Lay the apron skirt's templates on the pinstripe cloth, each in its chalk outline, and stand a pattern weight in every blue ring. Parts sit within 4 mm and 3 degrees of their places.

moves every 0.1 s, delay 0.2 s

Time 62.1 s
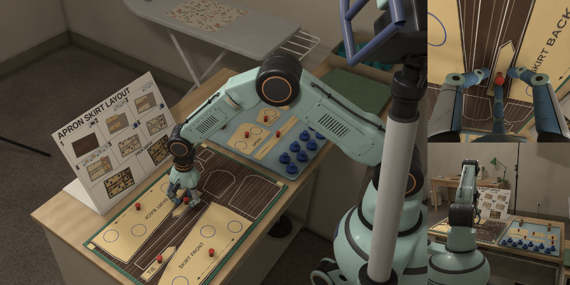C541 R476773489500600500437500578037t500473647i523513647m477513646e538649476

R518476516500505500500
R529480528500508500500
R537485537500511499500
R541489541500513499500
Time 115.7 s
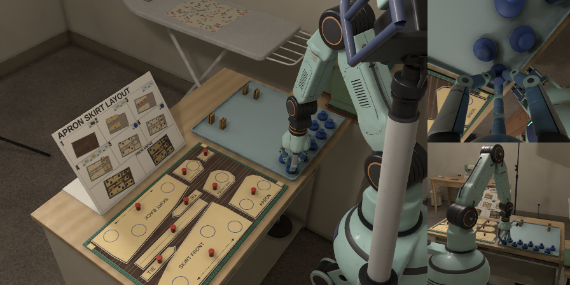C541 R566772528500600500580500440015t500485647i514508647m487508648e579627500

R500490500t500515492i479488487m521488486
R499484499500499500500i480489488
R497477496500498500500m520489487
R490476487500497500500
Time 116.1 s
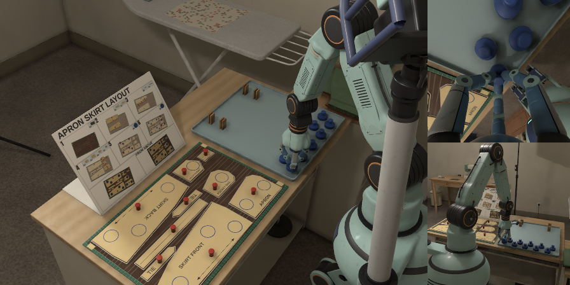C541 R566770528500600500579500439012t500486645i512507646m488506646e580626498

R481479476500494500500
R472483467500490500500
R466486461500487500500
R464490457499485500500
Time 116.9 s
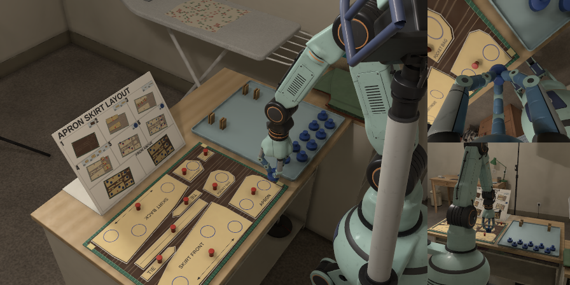C541 R544755501500600501594500467011t500486646i512507646m488506646e580616478

R462497455499477500500
R463498455499476500500
R462499454499475501500
R461500454499475501500
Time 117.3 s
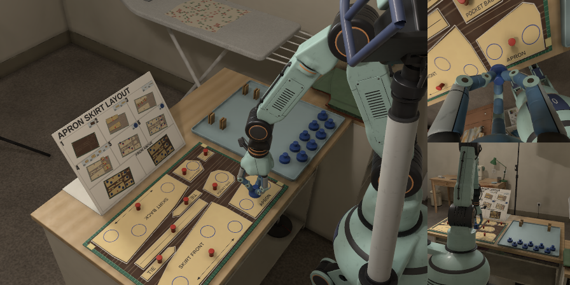C541 R527753481500600501600500501011t500486646i512507646m488506646e574617470

R462500454499476500500
R461501454499476500500m521490488
R461502454499477501500
R462502454499479501500
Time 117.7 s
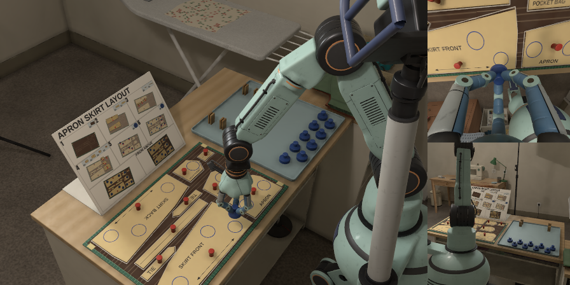C541 R511753461500600501593499537011t500486646i512507646m488506646e565620463

R462503454499479500500
R462505455499481500500
R462506455499483500500
R465508459499487501500
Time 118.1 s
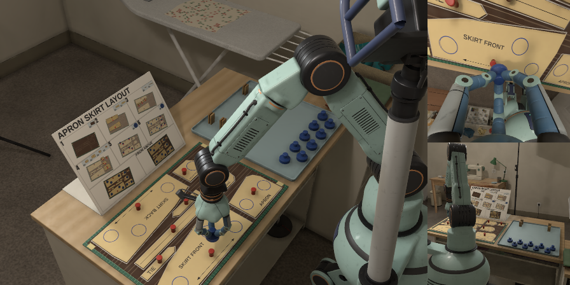C541 R495754441500600501576499564011t500486646i512507646m489506646e555627454

R469509463499490501500
R473511469499493501500
R478514474499495501500
R485516483
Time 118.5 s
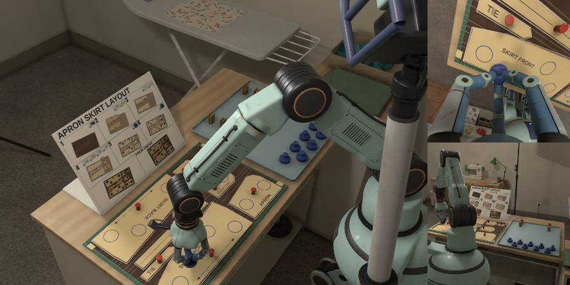C541 R480758423500600501563499578011t500486646i512507646m489506646e544637445

R493517492
R497514497
R499509500500499500500
R500504501
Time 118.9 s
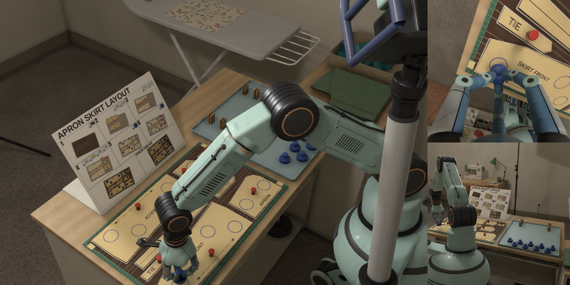C541 R475764417500600500561500579011t500486646i512507646m489506647e538645440

hold
R500500500
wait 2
R500503500
R500507499
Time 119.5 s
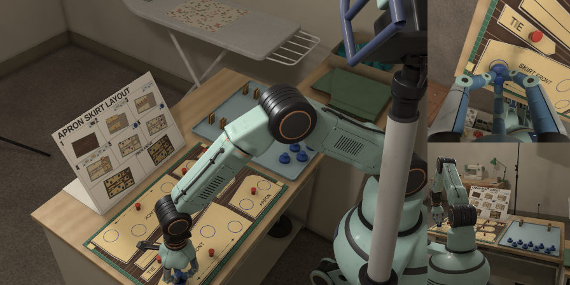C541 R475767417500600500560500580011t500486646i512507646m489506647e537647439

R500508499
R500507499
R500505500
hold
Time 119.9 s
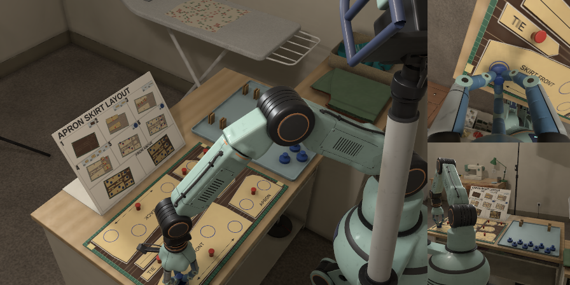C541 R475769417500600500560500580011t500486646i512507646m489506647e536648439

hold
R501500500
hold
hold
R500501500t500511495i485492492m516493491
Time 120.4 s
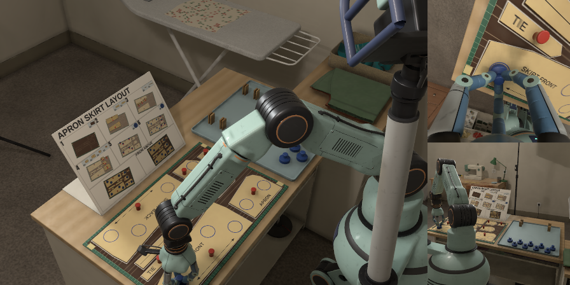C541 R475771417500600500560500580011t500486646i512507646m489506646e535649439

Rt500504498i495497497m506497497
R500500500t500499500i501501500m499500500
Rt500497500i503502500m497502500
R500498500t500495500i504502500m496502500
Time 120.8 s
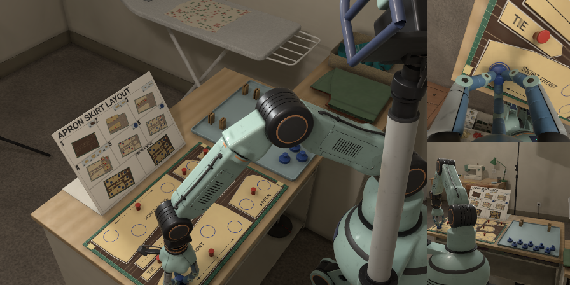C541 R475771417500600500560500580012t500486646i513507646m488506647e535649439

R500496500t500482500i515509500m483510499
R500492500
R500488500t500488500i511507500m488507500
R501481502500501500500
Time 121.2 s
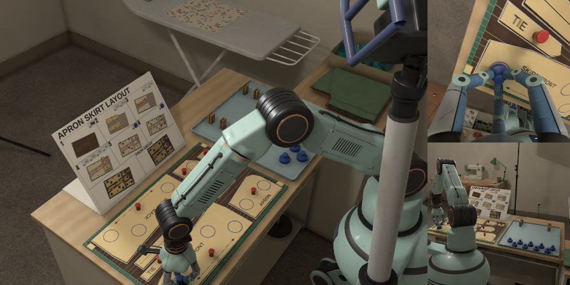C541 R475770417500600500560500580025t500479646i518510646m483509647e536649439

R504475506500502500500
R513476517500504500500
R522480529500506500500
R529484540500509500500
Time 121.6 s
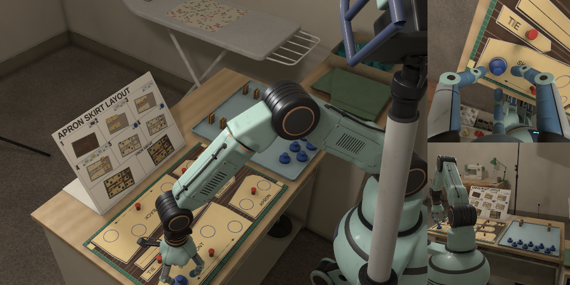C541 R475764417500600500561500579050t500467646i529516646m471516646e539644440

R533488545500511499500
R535491548500514499500
R535493549500516499500
R535495549500517499500
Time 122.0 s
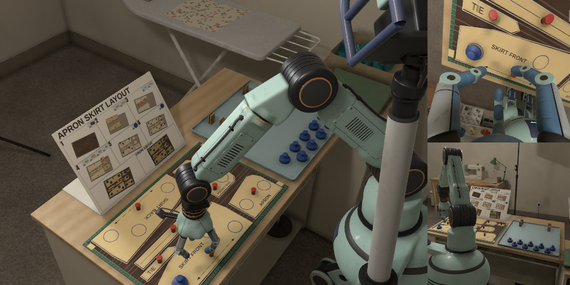C541 R485755431499600500569501572050t500467646i529516646m471516647e549632450

R536496550501519499500
R534498549501519499500
R534499549501520499500
R534499549501521499500
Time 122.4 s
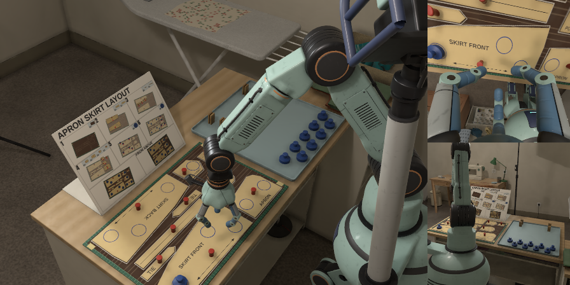C541 R503752456499600499587501550050t500467646i529516646m471516647e560623460

R535499549500521499500
R535500549500521500500
R534500549501520500500
R533501550501520499500
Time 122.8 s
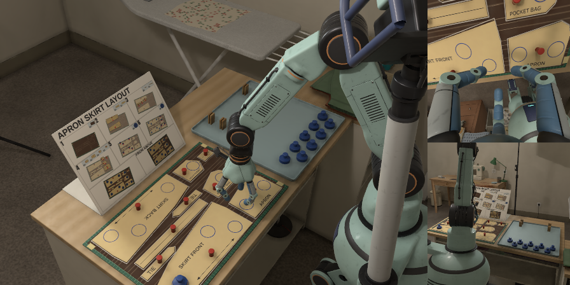C541 R518752478500600499598501520050t500467646i529516646m471516647e569619469

R534502550501520499500
R534503550501519499500
R534504550501517499500
R533505549501516499500
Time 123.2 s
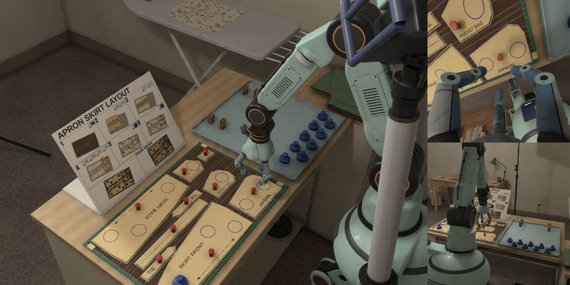C541 R533752500499600499599501490050t500467646i529516646m471516647e576617476

R533506548501515499500
R530507545501512499500
R526509540501509500500
R523511535501506500500
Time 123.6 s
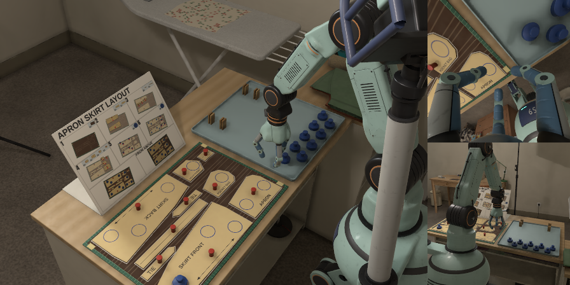C541 R548754521499600499594500465050t500467646i529516646m471516647e580619485

R520512529501505499500
R514513521
R509513514
R505510508
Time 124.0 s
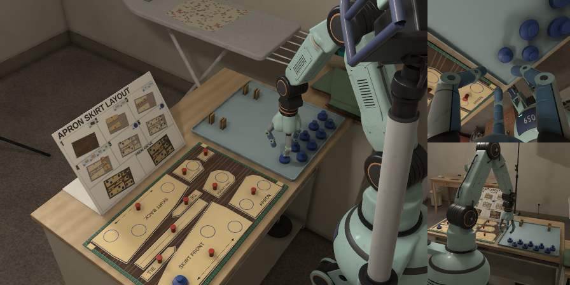C541 R558758535499600499590500456050t500467646i529516646m471516647e581623495

R502507504
R501503501
hold
hold
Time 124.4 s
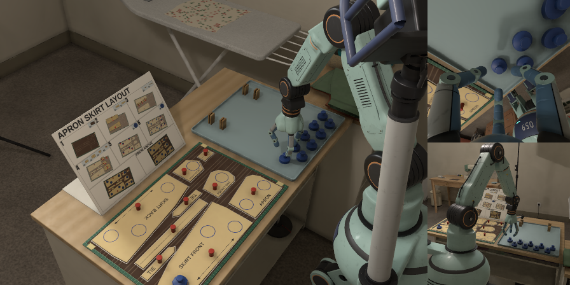C541 R561763541500600500589500454050t500467646i529516646m471516647e581626499

hold
hold
R500506500t500504500i496498500m504498500
R500511500500501501500
R500514500i496498500m504498500
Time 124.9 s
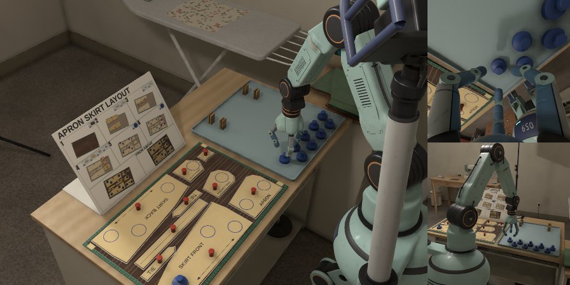C541 R562763541500600500589500454050t500467646i529516646m471516647e581626499

R500514500t500504500i496498500m504498500
R500513500i496498500m504498500
R500509501t500504500i496498500m504498500
R500506500t500504501i496498500m504498500
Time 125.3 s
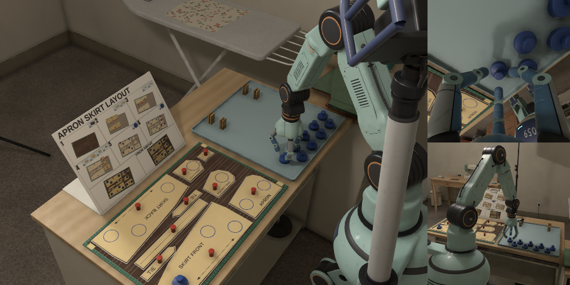C541 R562769541499600500589501454041t500472646i525514646m475514647e579629503

R500503500i496498500m504498500
Rt500504500i496498500m504498500
R500501500t500505500i496497500m504498500
Rt500506500i496497500m504497500
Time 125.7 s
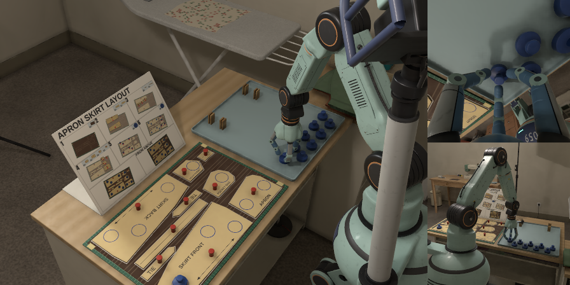C541 R562772541499600500589501454031t500476647i520512646m480512647e578631505

Rt500505500i496497500m504497500
Rt500505500i496498500m504497500
Rt500505500i496498500m505498500
Rt500505500i496498500m505498500
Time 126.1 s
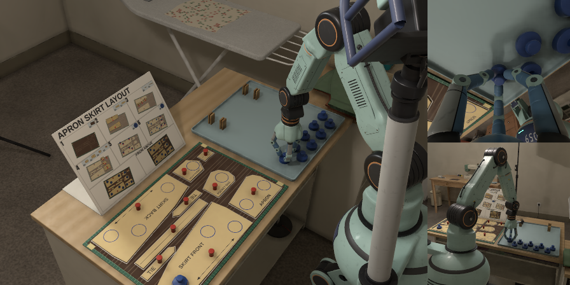C541 R562772541499600500589501454020t500482647i516509647m484509647e578631505

Rt500505500i499500500m501500500
R500499500t500505497i493496496m507496496
R500497500t500510494i485492491m515491491
R500493500t500515490i479487486m522487485
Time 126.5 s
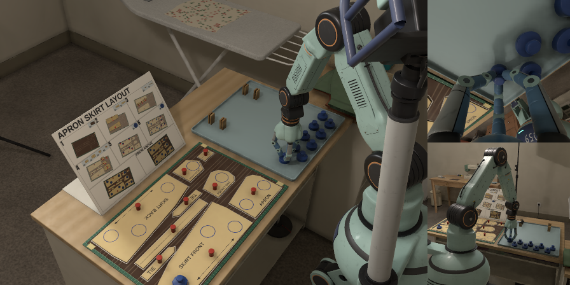C541 R562772541499600500589501454014t500486647i514508647m487508648e578631505

R500489500i480488487m521488486
R499484498t500514492
R497478495500498500500i480490487m520489487
R488476487500495500500
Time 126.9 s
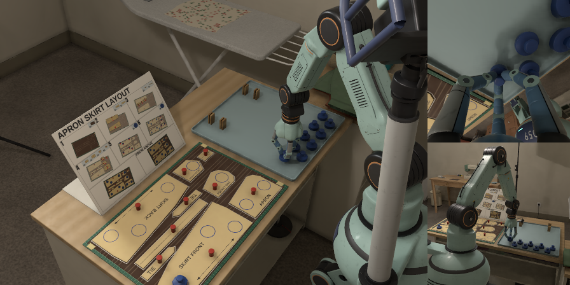C541 R562769541499600500589501454011t500488646i513507646m488507646e579629503

R479480476500491500500
R470485466500486500500
R465489460500482500500
R463492458500479500500
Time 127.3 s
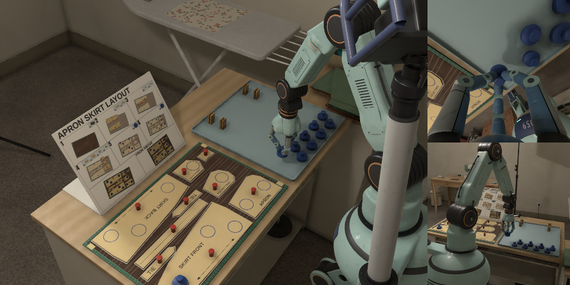C541 R557760535499600500592501460011t500488646i512507646m488506646e580623494

R462494457499476500500
R461495456499473500500
R462497457499472500500
R461498456499471500500
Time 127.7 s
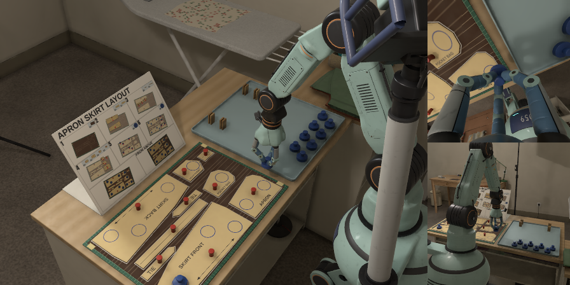C541 R543757519500600501599501486011t500488646i512507646m488506646e576620484

R461499456499471500500
R461500455499471501500
R461501455499472501500
R461503456499475500500
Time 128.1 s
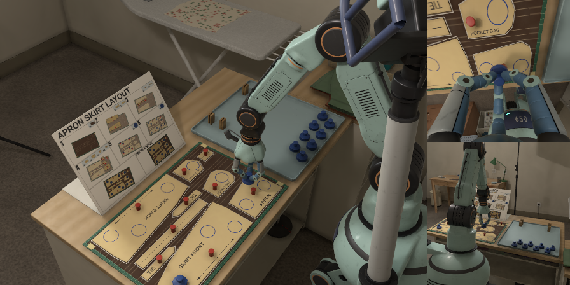C541 R523755497500600501594499534011t500488646i512507646m488506646e569621476

R462504457499477500500
R464506460499481501500
R468507464499485501500
R473510470499489501500
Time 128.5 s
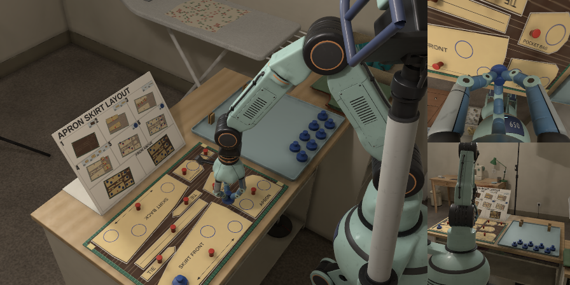C541 R507756477501600501574499567011t500488646i512507646m488506646e560625469

R478513475499493500500
R485515484499497500500
R492515492500499501500
R497512497i480490488m521490487
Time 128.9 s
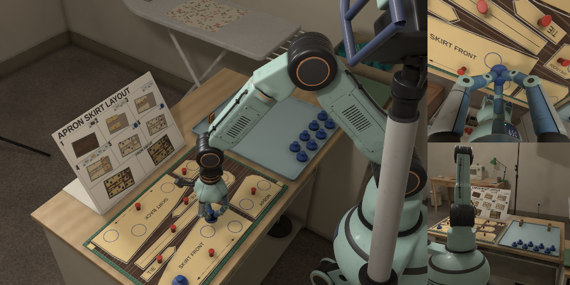C541 R496760465500600500562500578011t500488646i512507646m488506646e551631463

R500509499
hold
R501501501
hold
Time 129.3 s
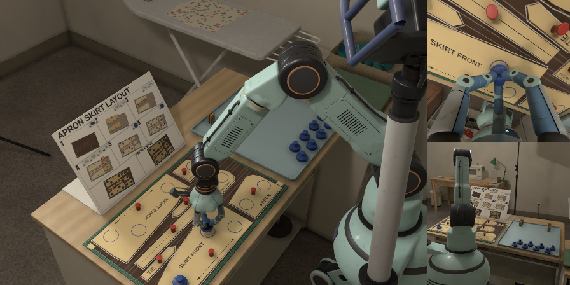C541 R493766461500600500561500580011t500488646i512507646m488507646e547635462

R500500500
hold
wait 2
R501504500
R501508500
